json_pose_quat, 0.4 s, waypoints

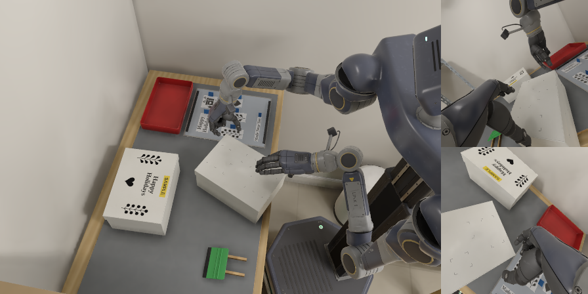R 401 -344 170, -38 21 -90, 89 -19 -42, 41, tips 15 8 124, 15 85 125, 6 44 75, -10 40 67, -22 39 60. L 292 -145 205, 40 -16 -90, -85 31 -43, 96, tips 15 12 123, 21 -101 126, 4 -106 125, -13 -107 122, -28 -104 102. Base. Camera 587 380 1209, -12 -53 -84, -98 21 1
{"right": {"position": [0.401, -0.344, 0.170], "rotation": [0.207, -0.767, -0.601, 0.087], "gripper": 0.041, "thumb": [0.015, 0.008, 0.124], "index": [0.015, 0.085, 0.125], "middle": [0.006, 0.044, 0.075], "ring": [-0.010, 0.040, 0.067], "little": [-0.022, 0.039, 0.060]}, "left": {"position": [0.292, -0.145, 0.205], "rotation": [0.122, -0.559, 0.799, -0.184], "gripper": 0.096, "thumb": [0.015, 0.012, 0.123], "index": [0.021, -0.101, 0.126], "middle": [0.004, -0.106, 0.125], "ring": [-0.013, -0.107, 0.122], "little": [-0.028, -0.104, 0.102]}, "base": [0.000, 0.000, 0.000]}

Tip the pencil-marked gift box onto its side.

{"right": {"position": [0.408, -0.348, 0.162], "rotation": [0.264, -0.832, -0.480, 0.091], "ring": [-0.010, 0.040, 0.066], "little": [-0.021, 0.039, 0.060]}, "left": {"position": [0.271, -0.160, 0.157], "rotation": [0.134, -0.539, 0.808, -0.199], "index": [0.021, -0.105, 0.124]}}
